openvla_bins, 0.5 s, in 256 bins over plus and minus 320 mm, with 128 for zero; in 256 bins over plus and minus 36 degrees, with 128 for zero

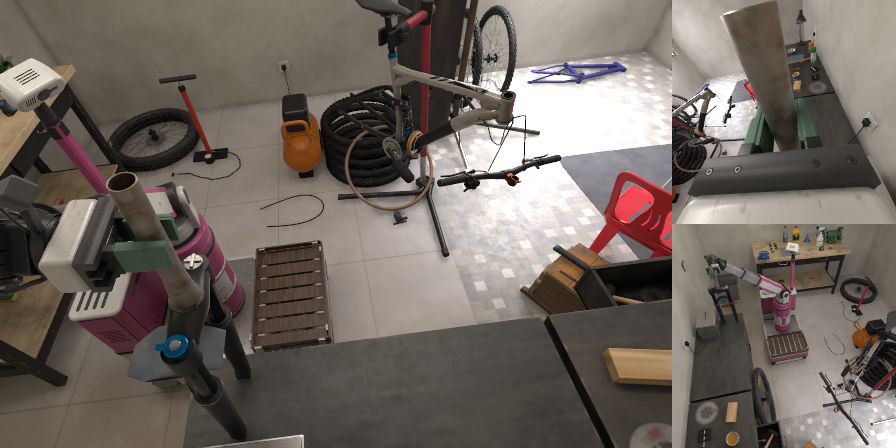R -198 19 432, 99 -4 12, 11 76 -65, 28. Camera 1775, -9 -65 -76

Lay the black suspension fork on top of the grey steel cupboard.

185 131 138 124 93 158 1
